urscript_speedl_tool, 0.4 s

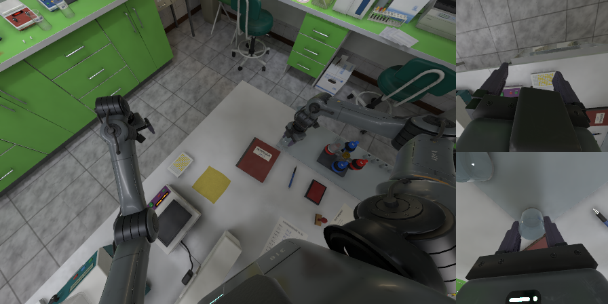R 333 760 367, -1 100 0, 35 0 -94, 47. L -379 586 305, -16 99 7, 84 10 53, 94. Camera 813, 0 93 36, 100 0 0

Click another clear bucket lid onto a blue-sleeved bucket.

speedl(in_tool([0.015, 0.025, -0.075, 0.00, 0.00, 0.00]), a=5) # right
rq_move(153) # right
speedl(in_tool([0.000, 0.000, 0.000, 0.00, 0.00, 0.00]), a=5) # left
rq_move(0) # left
